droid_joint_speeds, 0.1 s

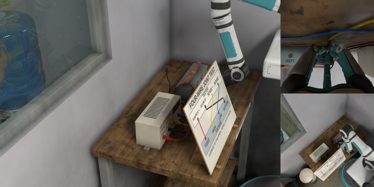R joints 1 67 134 3 -67 -35, 473 -21 35, 72 -6 -69, 61 54 58, 14, tips 0 -13 147, 15 -4 148, 10 14 147, -9 12 147, -15 -5 147. Torso joints 835. Base. Camera -12 1611 1069, 38 -77 -51, -91 -42 -5

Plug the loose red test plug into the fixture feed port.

[0.00, 0.02, 0.00, 0.00, -0.03, 0.00, 0.95, 0.000, 0.000, 0.000, -0.010, 0.006, 0.003, -0.015, -0.020, 0.001, 0.006, -0.012, 0.010, 0.014, 0.007, 0.001, 0.000, 0.000, 0.000, 0.00]
